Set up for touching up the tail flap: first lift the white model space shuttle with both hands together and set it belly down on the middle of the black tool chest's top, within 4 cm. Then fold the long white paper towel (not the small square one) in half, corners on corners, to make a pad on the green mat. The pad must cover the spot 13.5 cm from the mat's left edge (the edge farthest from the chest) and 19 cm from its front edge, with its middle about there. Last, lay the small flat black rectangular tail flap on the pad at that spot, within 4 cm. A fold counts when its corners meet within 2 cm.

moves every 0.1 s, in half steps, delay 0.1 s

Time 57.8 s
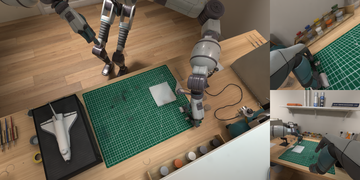C564 R460650395551586504538482409034t521520653i522596655m509554593e312624451 L598725315501600499463502593029t524476633i525408635m508445593e622649449

L500500500
Lt500499500i500499501
hold
hold
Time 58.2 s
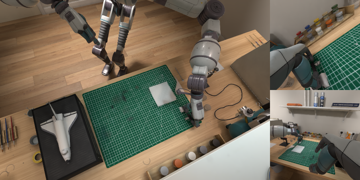C564 R460650395551586504538482409034t521520653i522596655m509554593e312624451 L598725315501600498463502593029t524476633i525408635m508445593e622649449

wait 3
L500504500
hold
hold
L500504500
hold
hold
Lt500497500i500502500
L501504502500500500500t500495500i500505500
hold
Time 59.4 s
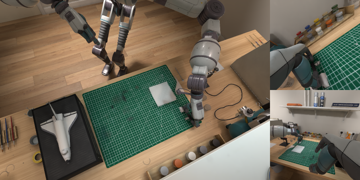C564 R460650395551586504538482409034t521520653i522596655m509554593e312624451 L598725315501600498463502593027t524474633i525408635m508445593e622649449

Lt500496500i500505500
L500504500500500500500i500504500
Li500504501
Lt500502500i500501500m500500499
L500506500t500500499i500502499m500500497
